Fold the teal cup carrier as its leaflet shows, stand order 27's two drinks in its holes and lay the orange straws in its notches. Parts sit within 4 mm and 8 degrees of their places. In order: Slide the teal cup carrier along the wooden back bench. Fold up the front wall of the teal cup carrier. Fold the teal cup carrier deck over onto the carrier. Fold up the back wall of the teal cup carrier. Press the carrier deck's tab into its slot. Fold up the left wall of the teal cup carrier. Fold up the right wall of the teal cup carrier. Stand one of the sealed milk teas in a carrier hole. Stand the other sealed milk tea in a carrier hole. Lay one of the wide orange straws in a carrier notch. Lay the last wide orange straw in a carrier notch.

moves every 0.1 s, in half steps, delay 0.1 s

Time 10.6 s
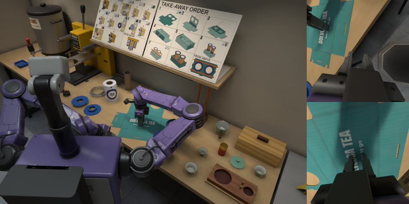C539 R483720467500600500482500402025e544652412 L453711426548582530485542410031e351637431

R468508458
R468508458
R467508456
R467508456e501506502
R467508456e498510505
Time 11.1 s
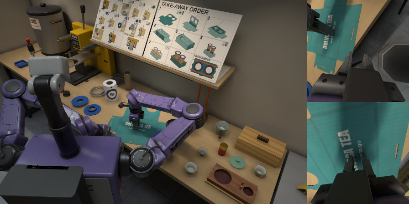C539 R477720460500600500482500402025e544652412 L453711426548582530485542410031e351637431

R468508458
R468508458
R472508461
R479508470
R489508483
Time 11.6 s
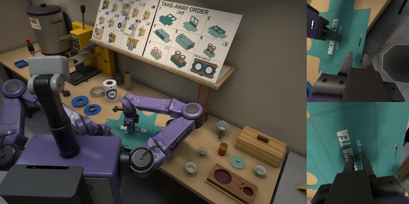C539 R470720452500600500482500402025e544653413 L453711426548582530485542410031e351636431

hold
hold
L498518496500502500500e504518507
L499536494500504500500
L505550497
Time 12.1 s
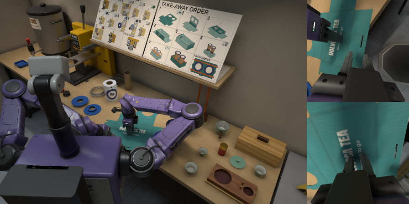C539 R470720451500600500482500402025e544653413 L453712425548582530484542410031e351637432

L515546506
L514530513
L509508513502500499500
L503488510508500498500
L500472504516500496500
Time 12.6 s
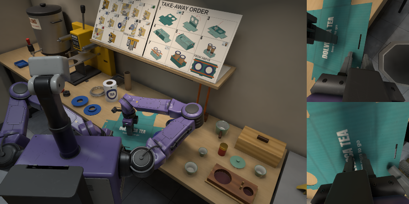C539 R470720451500600500482500402025e544653413 L455719427549582530483543411032e354642435

L500462504525500495500
L502456508531500494500
L503456514531500494500e509478491
L504460520528500494500
L503472519520500496500
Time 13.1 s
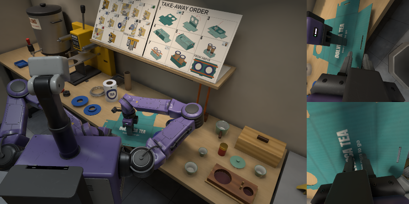C539 R470720451500600500482500402025e544653413 L455711428552573544485559420032e356637433

hold
hold
hold
hold
L501502502500500500468
hold
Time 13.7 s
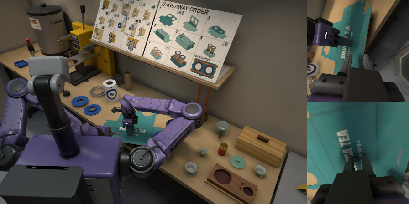C539 R470720451500600500482500402025e544653413 L456708430553569549486564425032e356636432

hold
hold
R498500496
R498488496
R498476496 L499504503
R500464500
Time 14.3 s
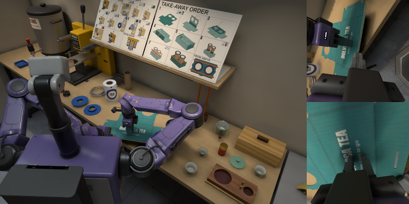C539 R469719450500600500482500402026e544653413 L456708430553569549486564425001e356636432

R500468500
hold
hold
hold
hold
R505498525504500498497 L498498501498498496500
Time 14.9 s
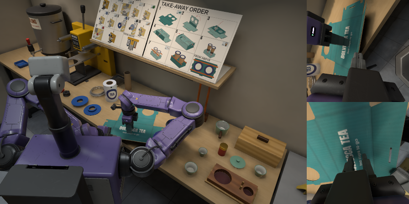C539 R469715450500600500482500402026e544650412 L456709430553569549485565425001e356636432

R510498552509500495493 L498496501496498493500
R518496586517500493500 L496492500497500490500
R523496608520500491495 L494492501497500490500
R526496623522500490500 L494492501497500490500
R527494629524500489496 L496494500497500490500
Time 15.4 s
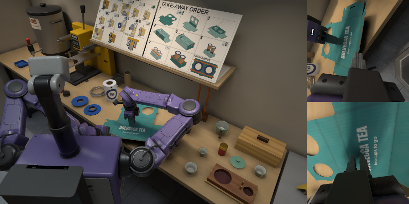C539 R472714465504600509483509402014e541649415 L455707430556567549489564424001e353637432

R525496630524500489500 L498496501498500492500
R525494630526500490497
R525494630526500490500 L500498500
R527494629526498490495
R526494627524498489500
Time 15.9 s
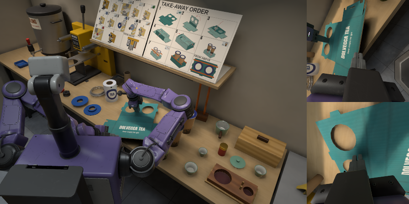C539 R478713493511596526484528405000e533648421 L454707430559565548492564424001e350639432

R526496623519500489500
R524502610509500495500
R520508594499502498500
R515518569490500503500
R511524549486502503500
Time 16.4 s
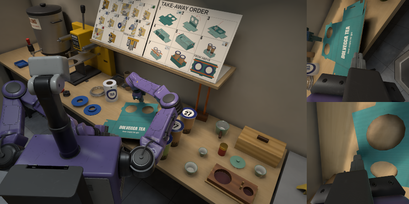C539 R483713517516593533485535407000e522651429 L454707430559565548492564424001e350639432

R507528526484502504500
R504528511483502502500
R501522493484502504500
R499510485488500502500
R496492484498500501500
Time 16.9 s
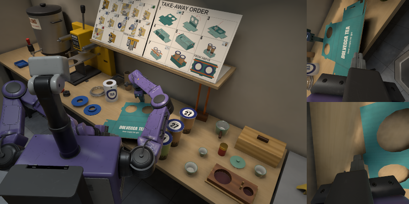C539 R484719521514597521483523404000e512656434 L454707430559565548492564424001e350639432

R495474491508498498500
R494458494519498497500
R493448492527498495500
R491440487533498493500e553470468
R489434481537496493500
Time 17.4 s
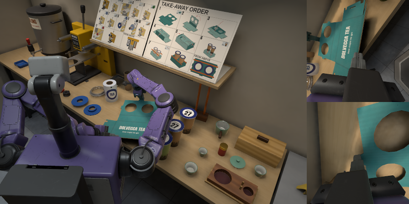C539 R483712519515594531485533407000e517652431 L454707430559565548491564424001e350639432

R487432475537496493500
R487434468535496492500 L501500502
R486438462525498495500
R485444456514498497500
R483450448496500500500
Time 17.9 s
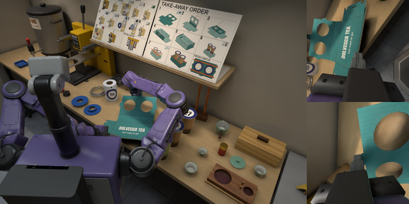C539 R480696512518581555490557419000e528644422 L454707429558566548491564423001e350638432

R482456442481502503500
R481462435469504506500
R479468429461504508500
R481476424456504508500
R482482421457504510500
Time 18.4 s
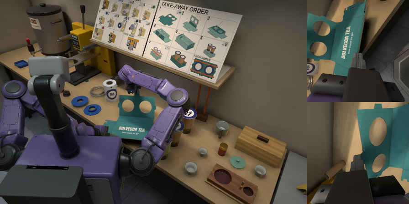C539 R477688500517590541487543411000e528638420 L454707430558566548491564423001e350639432

R480492418459504509500 L502498504500500496500
R480500418459504509500 L500498504
R483506418461504508500 L499496503499500494500
R485514422461504508534 L498496501499500494500
R489530431461504508500 L498496501
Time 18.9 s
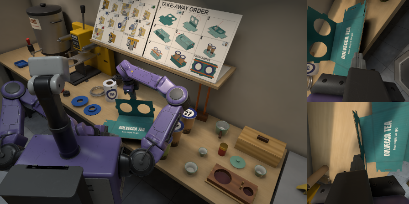C539 R473686483512598512482514403000e527635418 L454706430560565548492564423001e349639432

R494548444459504509540 L498496501497500495500
R500562466459504509531 L499496503497498495500
R503568485459504509540 L502498504
R505570497461504508525
R508570502461504508500 L501500502499500498500
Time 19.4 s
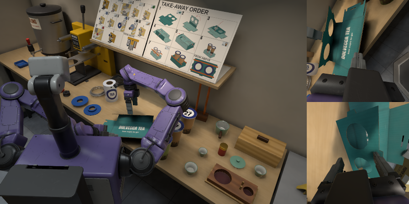C539 R472697473506598482480484403089e527639421 L454706430561563547494563423001e347640432

R509566504463504507500
R507560505463504507500
R506552506465502508500
R504542503470502507500
R502528495480502504500
